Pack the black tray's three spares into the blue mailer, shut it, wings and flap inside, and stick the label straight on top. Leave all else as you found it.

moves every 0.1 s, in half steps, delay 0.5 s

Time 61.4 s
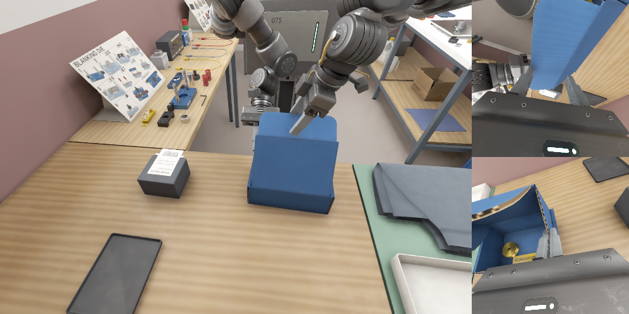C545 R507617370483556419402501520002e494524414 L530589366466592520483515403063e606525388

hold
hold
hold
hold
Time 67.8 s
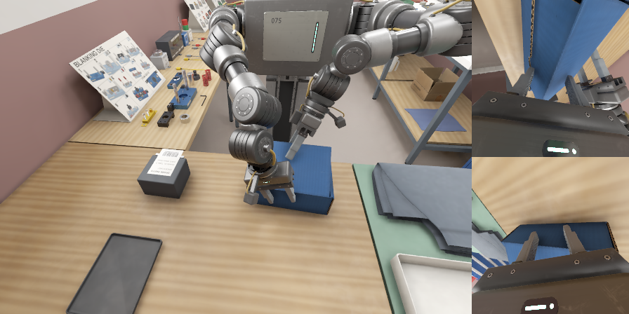C545 R523634339538592500410537523050e487557405 L531620369455584469481457412062e620544382

L503522508545502489500
R496496498 L502526505541500489500
R483480498 L501524503526500493500
R465462499500502500500 L501520503512500497500
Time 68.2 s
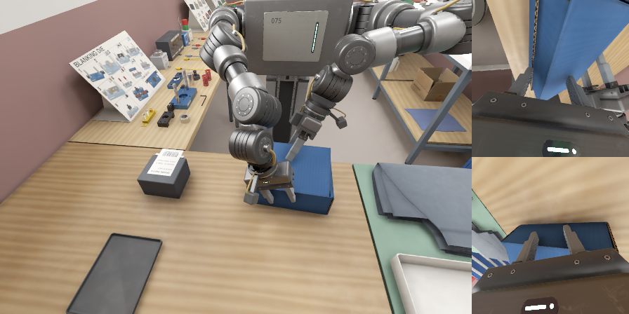C545 R523634339538592500410537523050e487557405 L531621370457589482479471407067e620543382

R443448503498508504500
R423442512495516506500 L502502501
R399450525491526509500 L502486501
R382458536486536511500 L504466495
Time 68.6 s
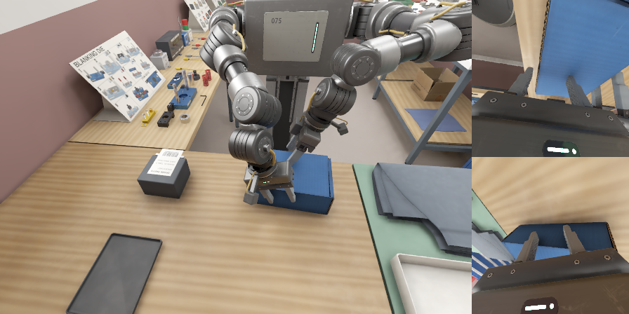C545 R523634339538592500410537523050e487556405 L532624372463593507477498403066e616546381

R378462545482544509500 L517456484
R378462550479548507500 L538460472498500499500e528468507
R387470554475554506500 L555472460e539472508
R395478560470558503500e371488593 L564480451
